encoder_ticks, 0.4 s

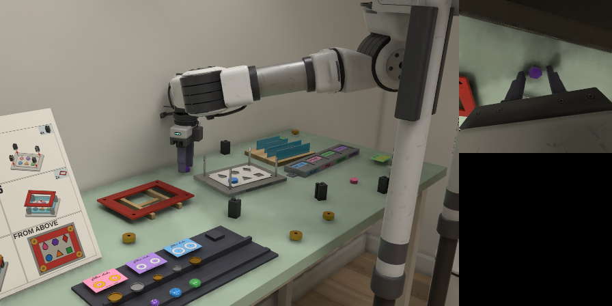R joints -51 80 99 91 100 81 112, 779 38 18, 0 0 -100, 43 -90 0, 43. Torso joints 686. Base. Camera -194 942 499, 63 -71 -32, -74 -67 3
1471,2960,3172,3089,3190,2975,3326,43,686,0,0,2048

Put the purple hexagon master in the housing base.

1471,2959,3173,3087,3191,2973,3326,15,686,0,0,2048
